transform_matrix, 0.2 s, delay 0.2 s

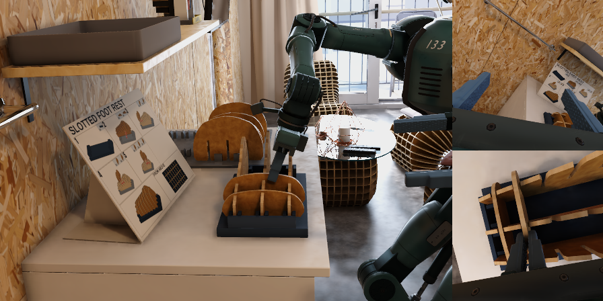R 487 71 113, 33 -6 -94, -19 -98 0, 5. L 353 508 298, 97 -23 -7, -19 -92 35, 110. Base. Camera 646 1229 546, -4 -95 -30, -100 6 -5
right matrix: 0.923 -0.195 0.331 0.487 -0.184 -0.981 -0.064 0.071 0.337 -0.001 -0.941 0.113; gripper: 0.005
left matrix: 0.147 -0.188 0.971 0.353 0.330 -0.916 -0.228 0.508 0.932 0.354 -0.072 0.298; gripper: 0.110
base: 0.000 0.000 0.000

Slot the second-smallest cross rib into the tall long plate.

right matrix: 0.923 -0.196 0.331 0.487 -0.184 -0.981 -0.068 0.070 0.337 0.002 -0.941 0.096; gripper: 0.000
left matrix: 0.147 -0.188 0.971 0.354 0.331 -0.916 -0.228 0.508 0.932 0.355 -0.073 0.298
